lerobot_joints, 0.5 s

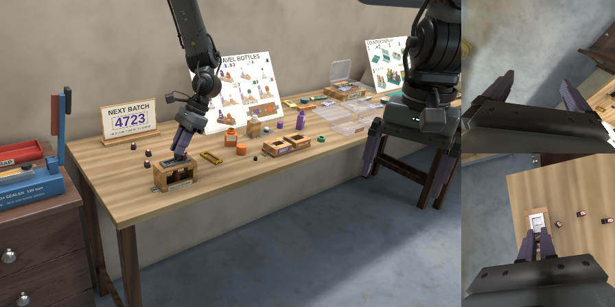R joints -2 83 -100 105 40 -38 -62, 78 -550 118, 33 -34 -88, -71 -70 0, 14. L joints 93 -3 -111 80 -69 7 -29, 459 -60 328, 0 -1 -100, -38 -93 0, 94. Torso joints 642. Base. Camera 990 -262 620, -87 -12 -47, -17 98 5
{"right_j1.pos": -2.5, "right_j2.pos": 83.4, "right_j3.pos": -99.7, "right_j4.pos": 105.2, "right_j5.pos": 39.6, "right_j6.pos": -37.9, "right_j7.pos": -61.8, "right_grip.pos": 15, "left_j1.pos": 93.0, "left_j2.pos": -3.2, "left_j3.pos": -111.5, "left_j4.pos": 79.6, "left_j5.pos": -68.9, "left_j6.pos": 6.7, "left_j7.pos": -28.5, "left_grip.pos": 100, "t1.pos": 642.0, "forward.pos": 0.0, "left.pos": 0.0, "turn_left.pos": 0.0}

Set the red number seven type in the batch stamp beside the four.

{"right_j1.pos": -2.5, "right_j2.pos": 81.4, "right_j3.pos": -99.4, "right_j4.pos": 102.7, "right_j5.pos": 38.9, "right_j6.pos": -37.8, "right_j7.pos": -61.0, "right_grip.pos": 0, "left_j1.pos": 93.0, "left_j2.pos": -3.2, "left_j3.pos": -111.5, "left_j4.pos": 79.6, "left_j5.pos": -68.9, "left_j6.pos": 6.7, "left_j7.pos": -28.5, "left_grip.pos": 100, "t1.pos": 641.9, "forward.pos": -0.1, "left.pos": 0.1, "turn_left.pos": 0.0}
